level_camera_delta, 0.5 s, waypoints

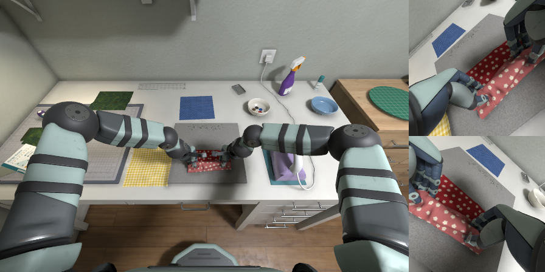R 77 660 370, -22 94 -24, 2 25 97, 15, tips 11 18 105, 18 45 106, 2 44 107, -11 39 103. L -41 659 362, 23 94 -26, -1 -26 -96, 6, tips 14 -25 105, 18 -52 108, 4 -36 104, -11 -38 102. Base. Head 0 52. Camera 814, 0 79 61, 100 0 0

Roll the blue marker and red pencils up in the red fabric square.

R499493499490501500486t503521495i498488495m501494497r500501500 L500493499491500500494t501485495i499518494m500501500r500500500 B500500500
